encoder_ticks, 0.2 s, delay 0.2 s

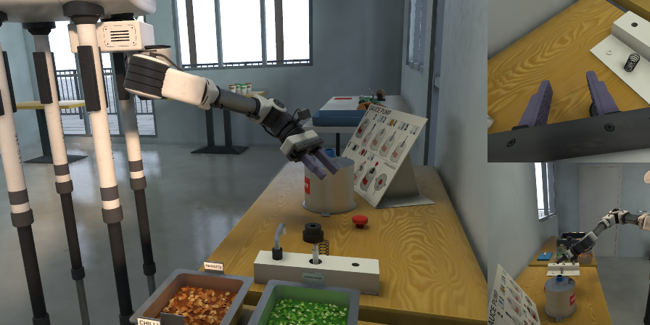R joints 85 96 -109 123 -150 72 101, 721 -296 173, 57 -55 -62, -70 -72 -1, 46. Torso joints 671. Base. Camera 519 -1324 467, -1 97 -25, 100 0 -5
3016,3145,813,3449,342,2867,3197,46,671,0,0,2048

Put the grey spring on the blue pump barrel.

3035,3078,774,3333,317,2929,3264,46,673,0,0,2048
